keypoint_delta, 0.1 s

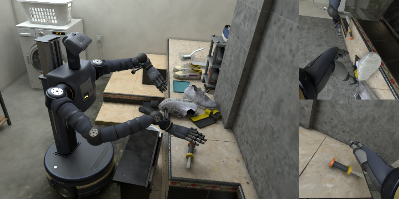R 244 809 892, 39 92 2, 88 -37 -30, 29, tips 56 104 74, 27 143 96, 5 153 102, -18 145 97, -40 123 85. L 116 694 1292, 67 73 9, -13 -1 99, 96, tips 15 12 123, 21 -106 124, 4 -107 125, -12 -107 122, -27 -101 104. Base. Camera 1564, 3 53 85, 100 -6 0

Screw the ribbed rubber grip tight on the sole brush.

R500500500496502501504499499t505496503i500498503m500499501r500499500l500500500 L500500500t500500500i500499500m500500500r500500500l500497498 B500500500
